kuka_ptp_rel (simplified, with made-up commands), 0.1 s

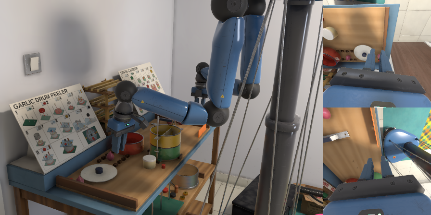R joints 29 -11 115 6 -108 -118, 325 -329 957, -1 12 -99, -100 0 1, 24. L joints 30 -3 114 8 -103 -39, 403 370 995, 18 -4 -98, 20 98 -1, 16. Torso joints 831. Base. Camera -167 1253 1480, 40 -87 -30, -91 -42 3

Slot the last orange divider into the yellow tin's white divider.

R: PTP_REL {A1 3.55, A2 1.78, A3 -2.62, A4 0.61, A5 -0.06, A6 -3.44}
